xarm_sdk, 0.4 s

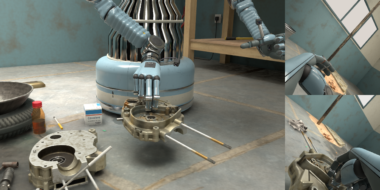R 452 -267 157, 9 -12 -99, 79 -60 14, 0, tips 16 81 126, 25 96 127, 7 95 127, -10 64 58, -22 62 51. L 603 22 345, -16 -98 -10, -97 18 -15, 108, tips 16 -23 126, 25 -155 127, 7 -155 127, -11 -156 122, -28 -156 103. Camera 1144 -736 418, -82 52 -26, 53 85 1
right.set_servo_cartesian([452.1, -267.4, 156.6, 171.8, 2.3, 52.4])
right.set_gripper_position(0)
right.move_thumb(16.3, 81.5, 125.6)
right.move_index(24.7, 96.1, 127.5)
right.move_middle(7.2, 95.4, 127.4)
right.move_ring(-9.7, 63.7, 58.3)
right.move_little(-21.7, 62.4, 51.0)
left.set_servo_cartesian([602.7, 22.4, 345.3, -124.5, -79.5, -155.5])
left.set_gripper_position(850)
left.move_thumb(16.1, -22.8, 126.3)
left.move_index(24.9, -155.2, 127.3)
left.move_middle(6.5, -155.1, 127.3)
left.move_ring(-11.4, -155.8, 122.5)
left.move_little(-28.0, -155.7, 103.1)

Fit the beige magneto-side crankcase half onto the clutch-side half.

right.set_servo_cartesian([448.8, -294.2, 162.2, 171.1, 2.2, 51.2])
right.move_thumb(18.0, 95.6, 119.9)
right.move_index(23.0, 87.6, 123.7)
right.move_middle(6.0, 85.7, 123.0)
right.move_ring(-9.6, 65.1, 57.7)
right.move_little(-21.5, 62.3, 50.3)
left.set_servo_cartesian([602.5, 22.4, 345.8, -124.1, -79.4, -155.9])
